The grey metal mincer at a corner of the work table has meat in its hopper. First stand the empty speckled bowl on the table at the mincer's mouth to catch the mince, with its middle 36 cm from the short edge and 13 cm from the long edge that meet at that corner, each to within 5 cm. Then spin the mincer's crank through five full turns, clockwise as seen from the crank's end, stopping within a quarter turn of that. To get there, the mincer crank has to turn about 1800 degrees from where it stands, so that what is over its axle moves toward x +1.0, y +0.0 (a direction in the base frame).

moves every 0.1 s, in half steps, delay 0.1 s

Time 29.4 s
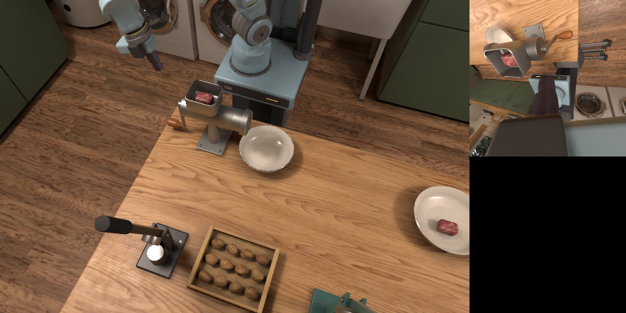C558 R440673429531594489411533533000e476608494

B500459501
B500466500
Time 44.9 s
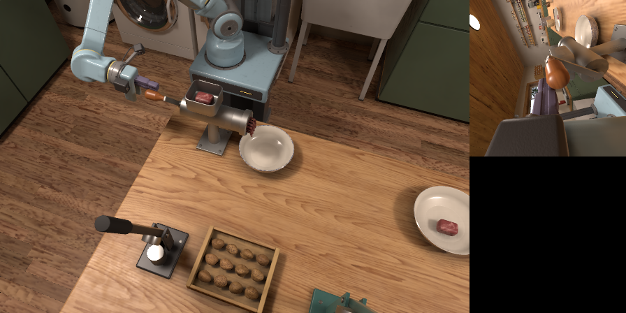C558 R445679411593513466488599505000e426628494

R475588420
R482604445
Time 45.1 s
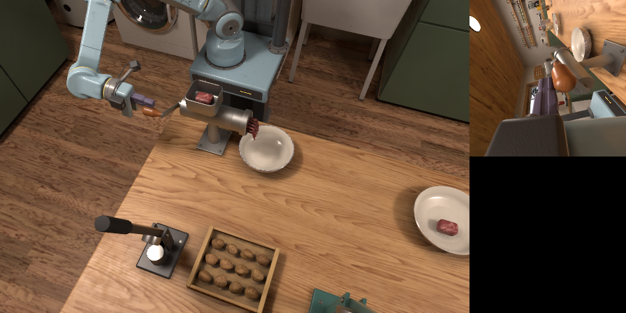C558 R442686402593512467489599505000e421636486

R488614469
R495618490
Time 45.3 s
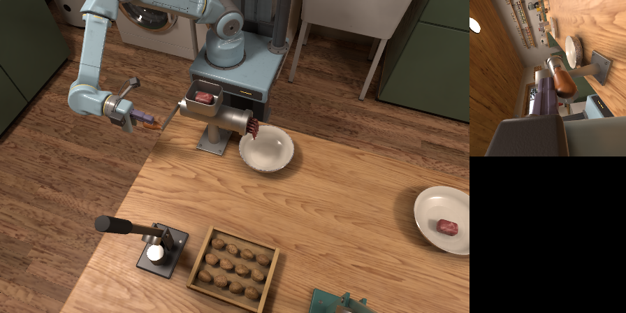C558 R441697397593511466489599504000e417644480

R501618508
R510614529
